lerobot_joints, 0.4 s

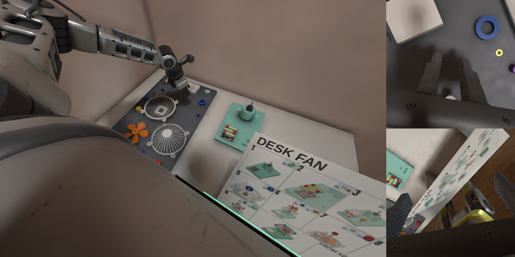R joints 157 56 -121 107 -49 107 -97, 325 -270 456, 0 0 -100, -58 -82 0, 110. L joints 92 61 -120 93 82 -40 3, 510 333 75, 36 -12 -92, -54 -84 -10, 24. Torso joints 433. Base. Head 32 57. Camera 99 37 513, 46 29 -84, 53 -85 0
{"right_j1.pos": 157.3, "right_j2.pos": 56.2, "right_j3.pos": -120.7, "right_j4.pos": 107.2, "right_j5.pos": -49.1, "right_j6.pos": 106.7, "right_j7.pos": -97.4, "right_grip.pos": 100, "left_j1.pos": 92.4, "left_j2.pos": 61.3, "left_j3.pos": -120.2, "left_j4.pos": 93.1, "left_j5.pos": 82.2, "left_j6.pos": -40.2, "left_j7.pos": 2.5, "left_grip.pos": 22, "t1.pos": 433.2, "forward.pos": 0.0, "left.pos": 0.0, "turn_left.pos": 0.0, "pan.pos": 32.1, "tilt.pos": 57.1}

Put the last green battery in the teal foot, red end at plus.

{"right_j1.pos": 157.2, "right_j2.pos": 56.2, "right_j3.pos": -120.8, "right_j4.pos": 107.3, "right_j5.pos": -49.2, "right_j6.pos": 106.6, "right_j7.pos": -97.4, "right_grip.pos": 100, "left_j1.pos": 87.0, "left_j2.pos": 60.6, "left_j3.pos": -115.6, "left_j4.pos": 71.3, "left_j5.pos": 95.8, "left_j6.pos": -40.8, "left_j7.pos": -0.7, "left_grip.pos": 22, "t1.pos": 433.9, "forward.pos": 0.0, "left.pos": 0.0, "turn_left.pos": 0.0, "pan.pos": 32.1, "tilt.pos": 57.1}
